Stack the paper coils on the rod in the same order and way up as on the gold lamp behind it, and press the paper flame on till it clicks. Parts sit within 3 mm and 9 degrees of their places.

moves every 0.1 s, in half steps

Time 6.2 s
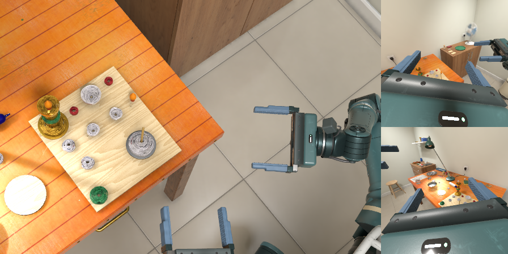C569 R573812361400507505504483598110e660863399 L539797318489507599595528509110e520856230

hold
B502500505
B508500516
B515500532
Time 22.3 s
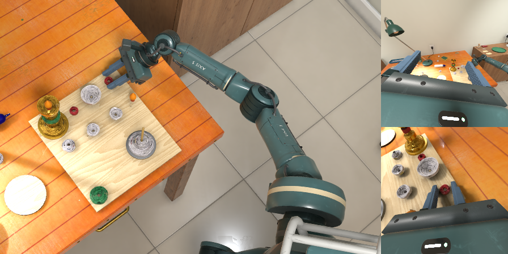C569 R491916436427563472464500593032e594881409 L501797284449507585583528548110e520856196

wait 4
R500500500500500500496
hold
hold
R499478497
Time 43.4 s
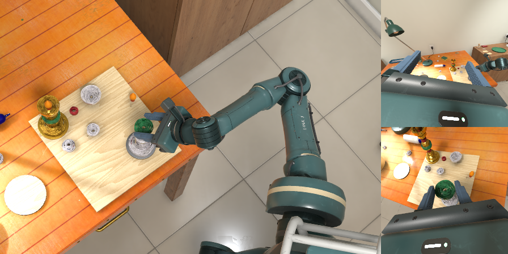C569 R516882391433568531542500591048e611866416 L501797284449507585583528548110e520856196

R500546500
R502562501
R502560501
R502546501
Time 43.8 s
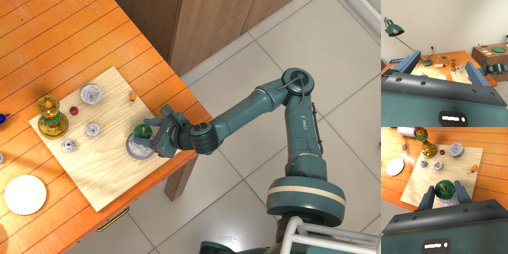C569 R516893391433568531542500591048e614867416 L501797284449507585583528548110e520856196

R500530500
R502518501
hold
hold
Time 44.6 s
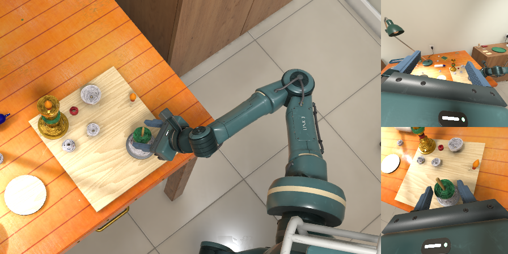C569 R516898391433568531542500591060e615868415 L501797284449507585583528548110e520856196

hold
hold
hold
Re498482504
Re497470505
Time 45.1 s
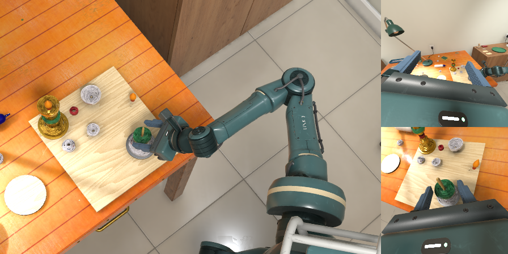C569 R516898391433568531542500591060e615867416 L501797284449507585583528548110e520856196

Re497468505
Re498476504
Re499482502
R501500498e498478504
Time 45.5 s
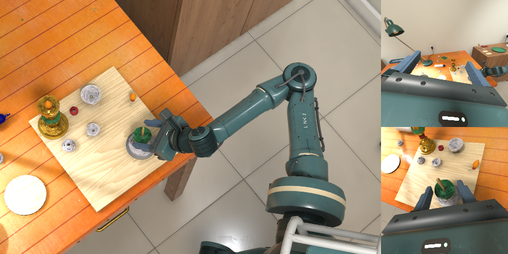C569 R516898391433568531542500591060e615861417 L501797284449507585583528548110e520856196

Re496478503
hold
Re499488502
hold
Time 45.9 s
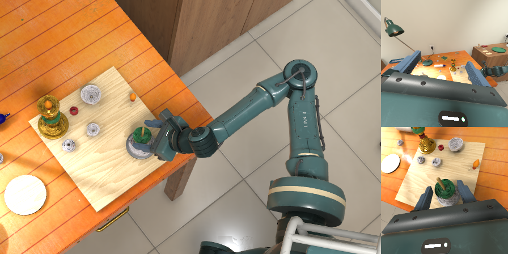C569 R516898391433568531542500591060e614858417 L501797284449507585583528548110e520856196

Re499488502
R500502500
Re497484501 Le498500499
hold
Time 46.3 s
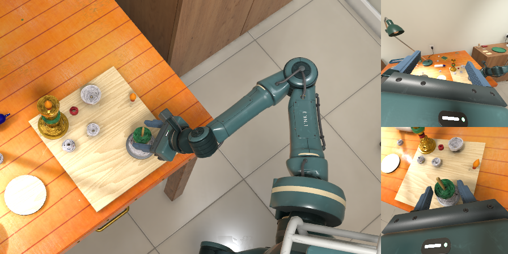C569 R516898391433567531542500591060e614855417 L501797284449507585583528548110e520856196

hold
hold
hold
R505480498
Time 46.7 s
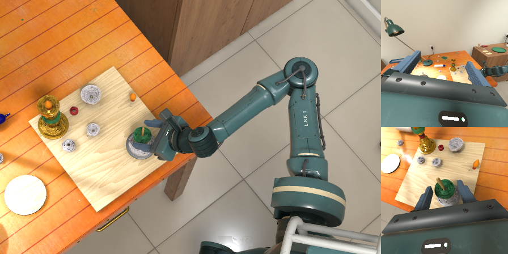C569 R516897391433568531542500591060e614854417 L501797284449507585583528548110e520856196

R507458495
R490438493500502500500
R468430492499504502496
R440440493501506503500e427494497
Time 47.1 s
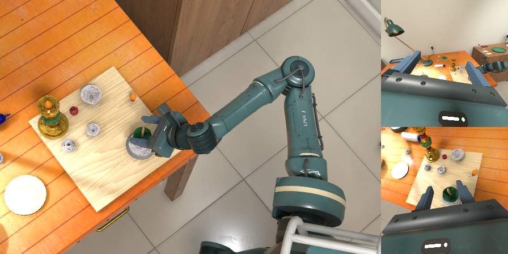C569 R512884389433567532543501590056e610853417 L501797284449507585583528548110e520856196

R420456493503508504500
R408478493503510504500
R406502492501510503497
R415532493501508503500
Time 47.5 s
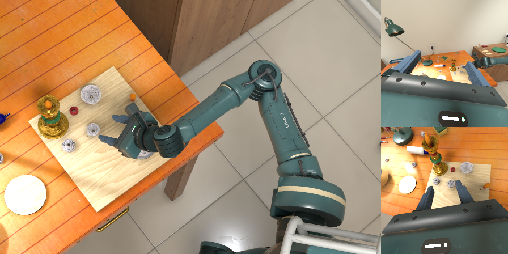C569 R492881388434566537550500587053e589854414 L501797284449507585583528548110e520856196

R428558495503506504500
R437576495503506504500
R441580495e454526475
R444582495501504503500
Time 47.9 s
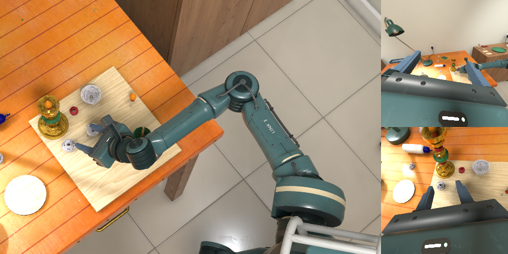C569 R478897387435564541553500585053e577860408 L501797284449507585583528548110e520856196

R447576496501506503500
R461560497
R474542497
R489522499
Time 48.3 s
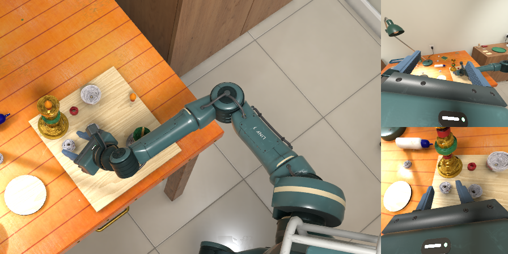C569 R470908386436564543555500583053e569866402 L501797284449507585583528548110e520856196

hold
R500500500
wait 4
R493510505500502500500
R484520509500502500496
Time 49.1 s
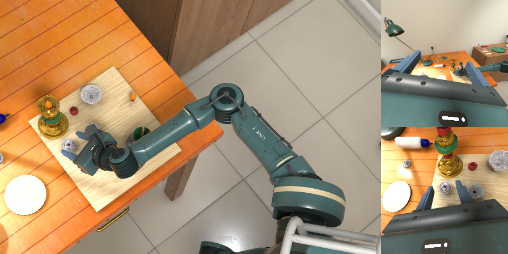C569 R469909387436563543555500583053e569866402 L501797284449507585583528548110e520856196

R484524509
R490524506500500500495
R494522503
R497518501
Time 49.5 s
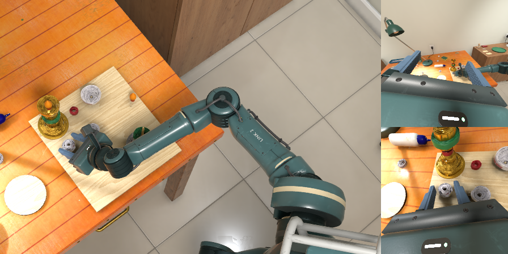C569 R467914388436563543556500583044e567869400 L501797284449507585583528548110e520856196

R500510500
hold
hold
R500500500500500500488
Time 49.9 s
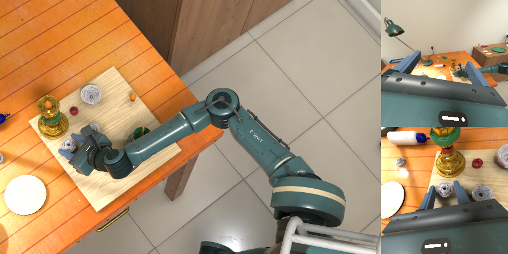C569 R467916388436563543556500583044e567869400 L501797284449507585583528548110e520856196

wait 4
R500500500500500500496
hold
hold
R500480500
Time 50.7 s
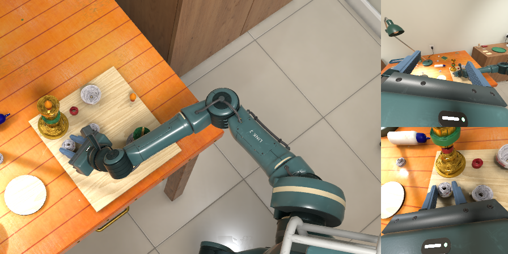C569 R467915388436563543556500583035e567869400 L501797284449507585583528548110e520856196

R504456502
R519432503
R534418505
R548414508e536458531
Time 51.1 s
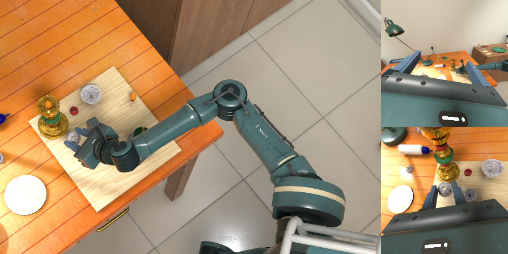C569 R472900389436563543556500583035e571864404 L501797284449507586583528548110e520856196

R557418508
R566428508500498500500
R576440511
R586452513
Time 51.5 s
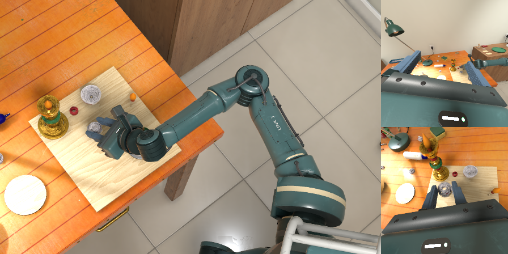C569 R488885391435563542555501584035e582857411 L501797284449507586583528548110e520856196

R591464513
R591470513
R588474514501500498500
R571480511
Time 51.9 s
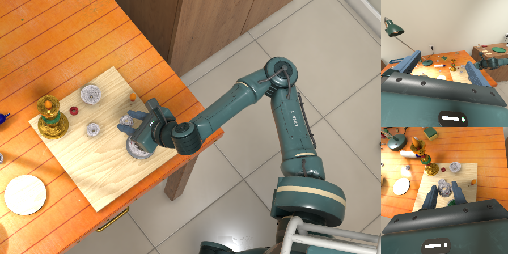C569 R507878394435563542555500584035e599854416 L501797284449507586583528548110e520856196

R546488507500498500500
R523494503
hold
hold
hold
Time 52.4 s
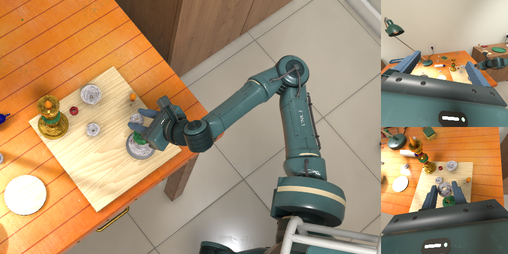C569 R511877394435563542554500584035e606852417 L501797284449507585583528548110e520856196

hold
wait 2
R508504493
R517506489
R520506488
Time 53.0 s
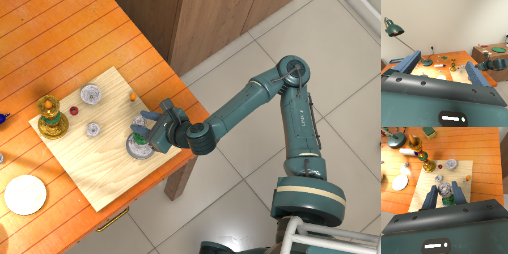C569 R514878393434563542554500584035e607853417 L501797284449507585583528548110e520856196

R518508487
R512508491
R506510497
R503514499
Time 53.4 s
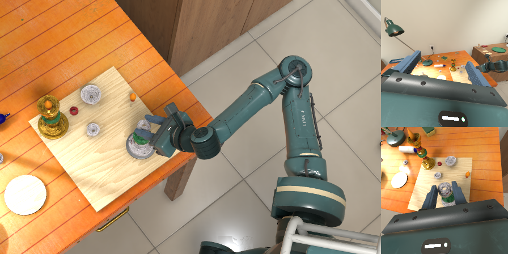C569 R516880391435563542554500584035e608853417 L501797284449507585583528548110e520856196

R500518500
R500520500
R500520500
R500526500
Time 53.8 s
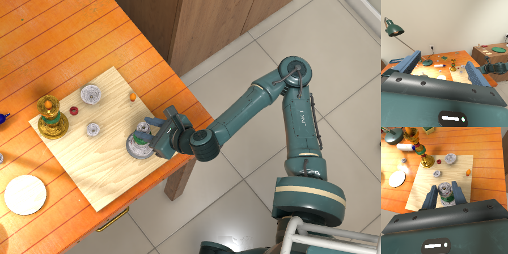C569 R516884391434563542554500584035e609854417 L501797284449507585583528548110e520856196

R500532500
R500544500
R500550500
R501538498
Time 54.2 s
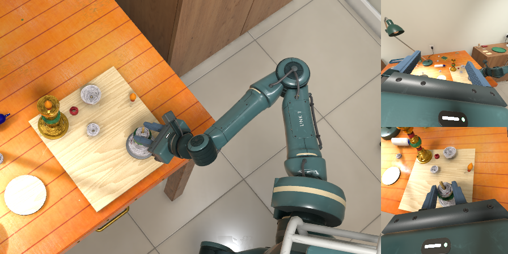C569 R516894391434563542554500584035e609856417 L501797284449507585583528548110e520856196

R501520498
hold
hold
hold
R502502501498500499513
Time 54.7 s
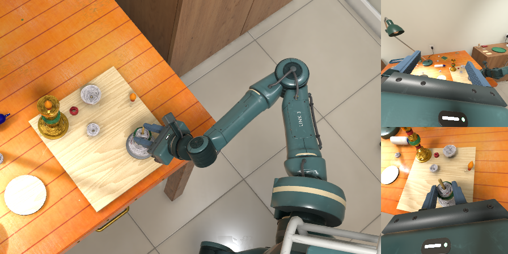C569 R516895391434563542554500584035e609856417 L501797284449507585583528548110e520856196

hold
hold
hold
R501488498
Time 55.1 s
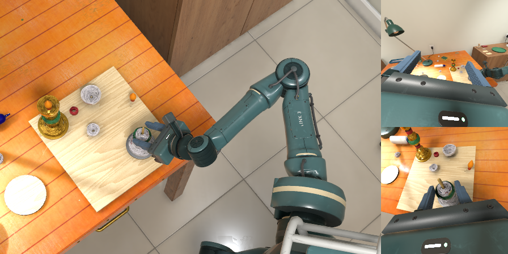C569 R516895391435563542554500584048e609856417 L501797284449507585583528548110e520856196

R507468495
R501452498501496498500
R485442508501490498500
R459452521499480497497
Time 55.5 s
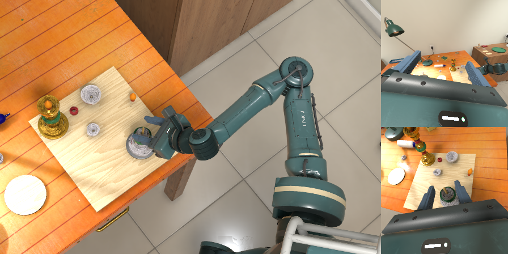C569 R514885392433564538549500587048e610854417 L501797284449507585583528548110e520856196

R434470534500472496500e498486499 Le498500499
R420484543500466496500
R415488543499464497500
R422498539499464497497
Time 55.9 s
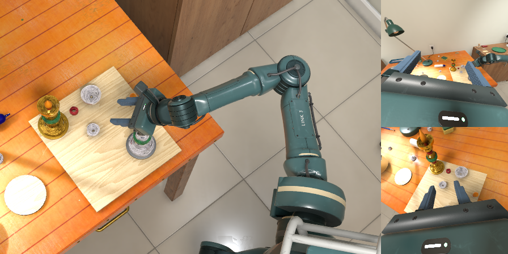C569 R497881401428567520526499597042e607852417 L501797284449507585583528548110e520856196

R428510536500464496500
R436522534500464496500
R446530528499464497500
R454538523501464498500
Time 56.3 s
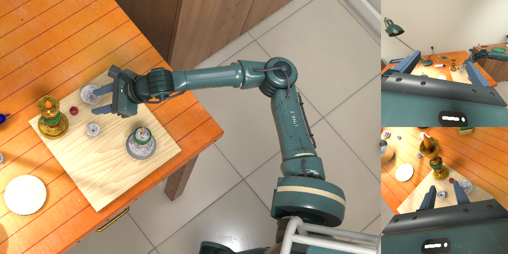C569 R484886408428569500499499600042e599854416 L501797284449507585583528548110e520856196

R459544521502464496500
R465552518500464496500
R467556514500464496500
R470560513502466496500
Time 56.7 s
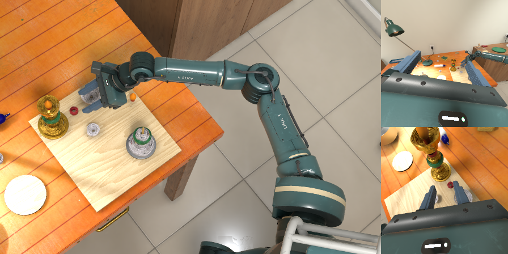C569 R476898411433572481472499596042e589858413 L501797284449507585583528548110e520856196

R472560514502466496500
R477552513500470496497
R484538509501478498500
R490524506501488498500
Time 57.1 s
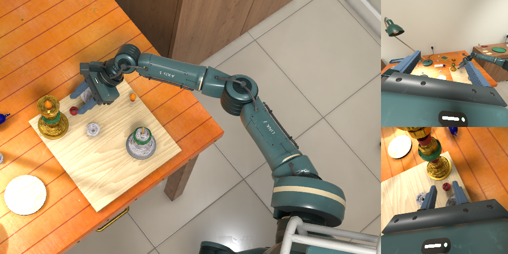C569 R472908414440573468453500588039e577864407 L501797284449507585583528548110e520856196

R495510504501494498500
hold
hold
hold
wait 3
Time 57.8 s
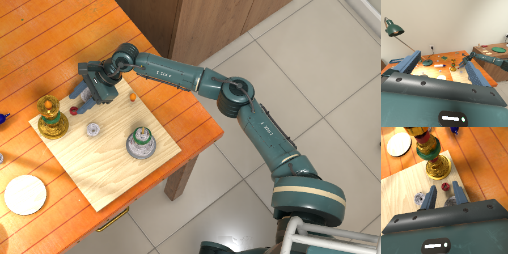C569 R471908414441573467452500588039e574864406 L501797284449507585583528548110e520856196

R493510496
R484522491
R485528490
R490526493500500500493
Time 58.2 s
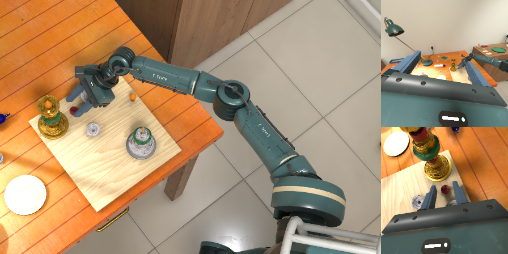C569 R469912412441573467452500588039e572866404 L501797284449507585583528548110e520856196

R495522497
R496518498
R498510499
R500504500
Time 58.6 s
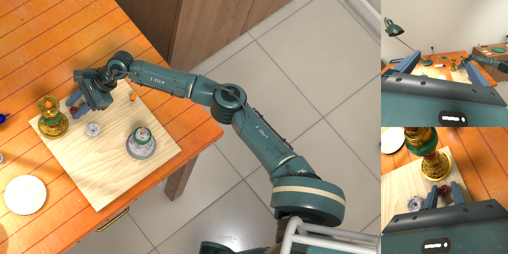C569 R468916412441573467452500588032e570868402 L501797284449507585583528548110e520856196

hold
R500500500500500500488
hold
hold
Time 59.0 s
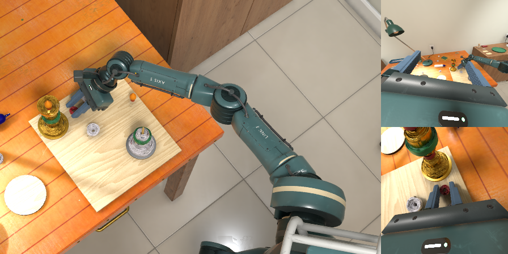C569 R468916412440573467452500588024e570868402 L501797284449507585583528548110e520856196

hold
hold
R500500500500500500495
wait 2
R500476500
R505452498500502500500
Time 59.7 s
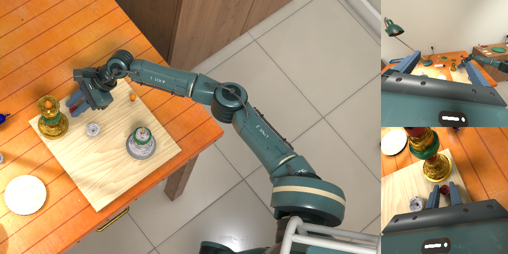C569 R468912412440573467452500588024e571867403 L501797284449507585583528548110e520856196

R519442494500514500500
R534446487500526500500
R546446482500532500500
R554446477498534499500
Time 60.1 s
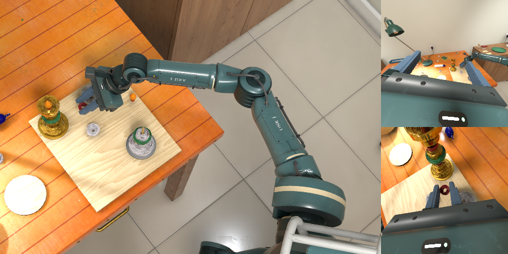C569 R476900409435573481471499596024e585860411 L501797284449507586583528548110e520856196

R555446473498536499500
R555450473498538499500
R555454475498538499500
R554460477498538499500
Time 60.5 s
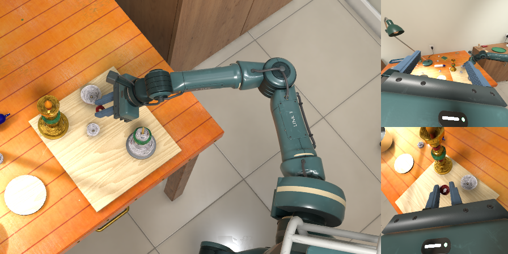C569 R489889404432573499499500600024e599854416 L501797284449507586583528548110e520856196

R554464477500538500500
R554466477500538500500
R555470478498538499500
R555474478498538499500e512488504
